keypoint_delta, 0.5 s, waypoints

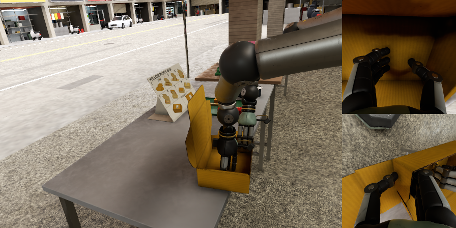R 276 578 936, -18 89 -41, -36 -45 -82, 0, tips 0 -10 144, 23 7 146, 0 5 146, -23 4 146. L 160 589 783, -3 100 -1, -38 -2 -92, 40, tips 0 30 145, 23 -28 147, 0 -28 147, -23 -28 147. Base. Camera 614, -4 39 92, 100 9 0

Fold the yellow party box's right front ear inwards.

R509500497498500502497500502t500519490i500488495m500486493r500489495 L501507499494500482507501515t500508500i500489500m500490500r500491500
